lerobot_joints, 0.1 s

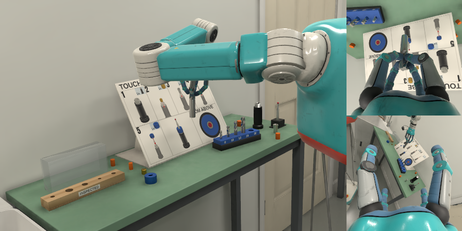R joints 16 37 20 117 -65 86 -122, 378 -257 309, 16 97 -17, 97 -19 -14, 126, tips 0 -73 123, 72 0 123, 0 72 123, -72 0 123. L joints 60 68 -45 107 69 -93 20, 514 352 223, 35 11 -93, -84 48 -26, 13, tips 0 10 122, 12 0 122, 0 -17 123, -15 0 123. Torso joints 515. Base. Camera -744 698 493, 94 -21 -26, -23 -97 -6
{"right_j1.pos": 15.9, "right_j2.pos": 37.4, "right_j3.pos": 19.7, "right_j4.pos": 116.7, "right_j5.pos": -65.1, "right_j6.pos": 85.6, "right_j7.pos": -122.3, "right_grip.pos": 100, "right_thumb_x.pos": 0.0, "right_thumb_y.pos": -72.6, "right_thumb_z.pos": 123.2, "right_index_x.pos": 72.4, "right_index_y.pos": 0.0, "right_index_z.pos": 123.3, "right_middle_x.pos": 0.0, "right_middle_y.pos": 72.4, "right_middle_z.pos": 123.3, "right_ring_x.pos": -72.4, "right_ring_y.pos": 0.0, "right_ring_z.pos": 123.3, "left_j1.pos": 60.0, "left_j2.pos": 68.2, "left_j3.pos": -44.6, "left_j4.pos": 107.0, "left_j5.pos": 69.4, "left_j6.pos": -92.9, "left_j7.pos": 19.6, "left_grip.pos": 11, "left_thumb_x.pos": 0.0, "left_thumb_y.pos": 10.2, "left_thumb_z.pos": 121.9, "left_index_x.pos": 11.6, "left_index_y.pos": 0.0, "left_index_z.pos": 122.0, "left_middle_x.pos": 0.0, "left_middle_y.pos": -16.6, "left_middle_z.pos": 122.9, "left_ring_x.pos": -14.8, "left_ring_y.pos": 0.0, "left_ring_z.pos": 122.7, "t1.pos": 515.2, "forward.pos": 0.0, "left.pos": 0.0, "turn_left.pos": 0.0}

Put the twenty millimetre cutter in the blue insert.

{"right_j1.pos": 15.9, "right_j2.pos": 37.4, "right_j3.pos": 19.8, "right_j4.pos": 116.7, "right_j5.pos": -65.0, "right_j6.pos": 85.7, "right_j7.pos": -122.4, "right_grip.pos": 100, "right_thumb_x.pos": 0.0, "right_thumb_y.pos": -72.5, "right_thumb_z.pos": 123.2, "right_index_x.pos": 72.3, "right_index_y.pos": 0.0, "right_index_z.pos": 123.3, "right_middle_x.pos": 0.0, "right_middle_y.pos": 72.3, "right_middle_z.pos": 123.3, "right_ring_x.pos": -72.3, "right_ring_y.pos": 0.0, "right_ring_z.pos": 123.3, "left_j1.pos": 65.7, "left_j2.pos": 60.0, "left_j3.pos": -46.9, "left_j4.pos": 103.6, "left_j5.pos": 67.7, "left_j6.pos": -96.6, "left_j7.pos": 21.8, "left_grip.pos": 0, "left_thumb_x.pos": -0.5, "left_thumb_y.pos": -11.3, "left_thumb_z.pos": 106.4, "left_index_x.pos": -18.4, "left_index_y.pos": -2.0, "left_index_z.pos": 97.0, "left_middle_x.pos": -2.0, "left_middle_y.pos": 19.4, "left_middle_z.pos": 93.9, "left_ring_x.pos": 20.2, "left_ring_y.pos": -2.0, "left_ring_z.pos": 94.3, "t1.pos": 515.3, "forward.pos": 0.0, "left.pos": 0.1, "turn_left.pos": 0.0}
